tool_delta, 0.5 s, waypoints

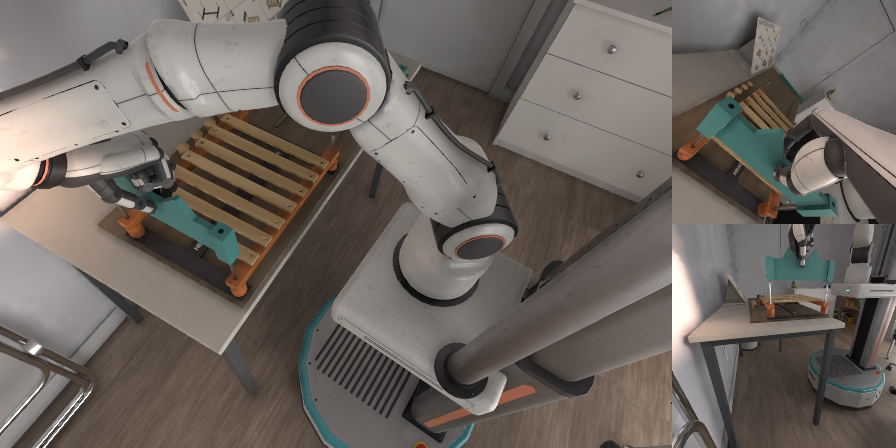R -282 586 408, 23 97 -3, 44 -8 89, 6, tips 21 54 176, 33 82 177, 8 81 178, -14 61 79, -31 60 72. Base. Camera 1617, 7 84 54, 100 -8 0

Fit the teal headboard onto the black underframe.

R510497539500500500494t502530487i497485494m500483491r499500500l501500500 B500500500
